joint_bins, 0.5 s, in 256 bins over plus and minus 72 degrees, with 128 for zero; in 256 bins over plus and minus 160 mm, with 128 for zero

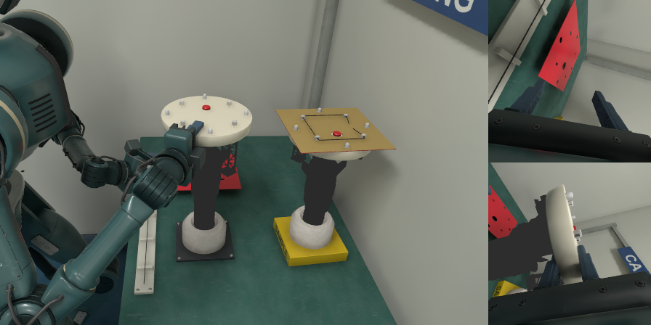R joints 14 23 -8 127 -96 56 -124, 430 -62 1067, 40 92 0, 0 0 100, 27. L joints -1 26 -61 121 -59 -101 -4, 344 186 805, 78 52 -35, 30 19 94, 80. Torso joints 374. Base. Camera 379 -857 1505, 16 83 -54, 99 -15 7

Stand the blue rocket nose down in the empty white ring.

125 126 129 126 129 128 123 0 128 128 128 128 128 128 128 186 128 128 128 128
